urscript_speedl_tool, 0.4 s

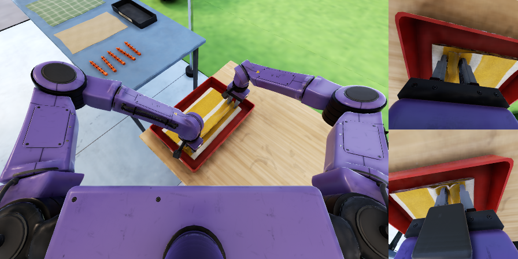R 203 632 458, 0 100 0, 74 0 -67, 32. L -15 632 218, 0 100 0, -74 0 68, 32. Base. Head 0 64. Camera 665, 0 90 44, 100 0 0

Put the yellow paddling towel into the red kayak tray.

speedl(in_tool([0.002, 0.014, 0.002, 0.00, 0.00, 0.00]), a=5) # right
rq_move(145) # right
speedl(in_tool([0.002, -0.011, -0.002, 0.00, 0.00, 0.00]), a=5) # left
rq_move(144) # left
set_base([0.000, 0.000, 0.000])
set_head([0.00, 0.00])
